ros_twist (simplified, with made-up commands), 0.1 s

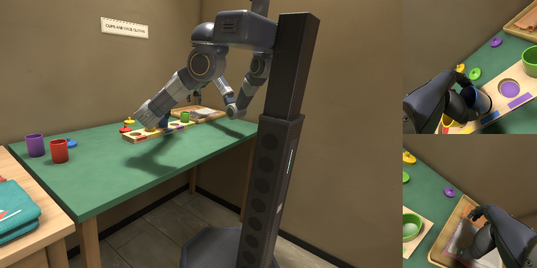R 568 -300 137, 0 0 -100, 100 0 0, 76, tips 15 1 124, 24 92 126, 6 92 125, -10 41 66, -22 39 60. L 525 3 99, 5 0 -100, -100 1 -5, 49, tips 15 -13 124, 24 -76 125, 7 -78 125, -10 -42 56, -22 -42 51. Base. Camera -380 798 417, 59 -74 -33, -77 -64 7

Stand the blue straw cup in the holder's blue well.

right_twist: {linear: {x: 0.000, y: 0.000, z: 0.000}, angular: {x: 0.00, y: 0.00, z: 0.00}}
right_gripper: {position: 0.076}
right_thumb: {thumb_x: 0.000, thumb_y: 0.000, thumb_z: 0.000}
right_index: {index_x: 0.000, index_y: 0.000, index_z: 0.000}
right_middle: {middle_x: 0.000, middle_y: 0.000, middle_z: 0.000}
right_ring: {ring_x: 0.000, ring_y: 0.000, ring_z: 0.000}
right_little: {little_x: 0.000, little_y: 0.000, little_z: 0.000}
left_twist: {linear: {x: -0.005, y: -0.007, z: -0.019}, angular: {x: 0.00, y: 0.00, z: 0.00}}
left_gripper: {position: 0.034}
left_thumb: {thumb_x: 0.000, thumb_y: 0.000, thumb_z: 0.000}
left_index: {index_x: 0.000, index_y: 0.000, index_z: 0.000}
left_middle: {middle_x: 0.000, middle_y: 0.000, middle_z: 0.000}
left_ring: {ring_x: 0.000, ring_y: 0.000, ring_z: 0.000}
left_little: {little_x: 0.000, little_y: 0.000, little_z: 0.000}
cmd_vel: {linear: {x: 0.000, y: 0.000}, angular: {z: 0.00}}
